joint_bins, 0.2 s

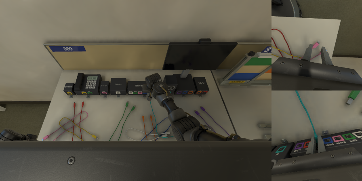R joints 21 -5 -21 65 -1 -80 22, 541 -99 43, 12 0 -99, -1 100 0, 8. L joints -2 -6 67 107 -5 -101 -73, 192 531 77, 0 0 -100, 18 98 0, 30. Torso joints 900. Base. Head 0 60. Camera 111 1 830, 50 0 -86, 0 -100 0

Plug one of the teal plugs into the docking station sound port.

121 130 125 140 129 124 129 1 129 127 130 129 128 128 125 68 128 128 128 128 128 128
